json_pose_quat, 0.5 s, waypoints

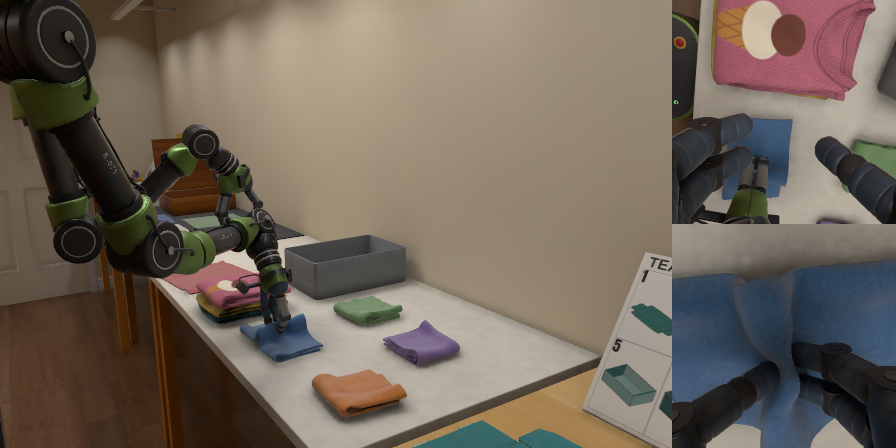R 513 10 37, 7 0 -100, -5 100 0, 4, tips 0 -10 142, 12 11 144, -12 11 144. L 502 191 247, 11 0 -99, 98 16 10, 40, tips 0 29 145, 12 -28 147, -12 -28 147. Base. Camera 64 -1133 538, 46 86 -21, 88 -47 -3
{"right": {"position": [0.513, 0.010, 0.037], "rotation": [0.033, -0.027, 0.999, 0.000], "gripper": 0.004, "thumb": [0.000, -0.010, 0.142], "index": [0.012, 0.011, 0.144], "middle": [-0.012, 0.011, 0.144]}, "left": {"position": [0.502, 0.191, 0.247], "rotation": [0.041, 0.646, 0.762, 0.034], "gripper": 0.040, "thumb": [0.000, 0.029, 0.145], "index": [0.012, -0.028, 0.147], "middle": [-0.012, -0.028, 0.147]}, "base": [0.000, 0.000, 0.000]}

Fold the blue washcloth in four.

{"right": {"position": [0.514, 0.006, 0.085], "rotation": [0.106, -0.058, 0.993, -0.006], "gripper": 0.000, "thumb": [0.000, 0.013, 0.129], "index": [0.012, -0.008, 0.135], "middle": [-0.012, -0.008, 0.135]}, "left": {"position": [0.498, 0.217, 0.247], "rotation": [0.046, 0.625, 0.778, 0.036], "gripper": 0.039}}
